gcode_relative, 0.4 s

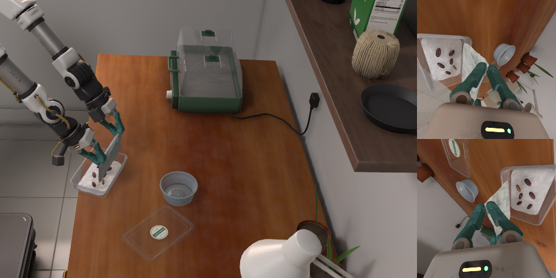R 525 -165 135, 62 -7 -78, -74 26 -62, 1. L 569 -44 135, 56 -27 -78, 74 -26 62, 1. Camera 642 -1236 1141, 12 75 -65, 99 -8 9

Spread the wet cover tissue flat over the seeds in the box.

T1 G91 G1 X0.8 Y-6.8 Z-0.4 A0.1 B0.0 C-0.6 S0.0
T2 G91 G1 X1.3 Y-7.0 Z-0.8 A0.4 B0.2 C-0.3 S0.0
